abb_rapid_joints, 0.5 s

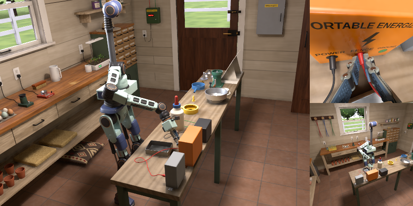R joints 75 95 66 100 33 -53 48, 612 -312 62, 58 -35 -74, -4 -92 40, 13. Torso joints 443. Base. Camera 1120 -1833 1078, -37 84 -40, 93 37 -7
MoveAbsJ [75.0,95.3,65.6,100.2,33.1,-52.9,47.6], vmax, fine, tool0;
g_MoveTo 12.6;
Set_torso [443.3];
Set_base [0.0,0.0,0.0];

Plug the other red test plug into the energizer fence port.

MoveAbsJ [75.4,95.2,65.5,100.6,33.1,-52.7,47.6], vmax, fine, tool0;
g_MoveTo 0.4;
Set_base [-0.3,0.0,0.0];
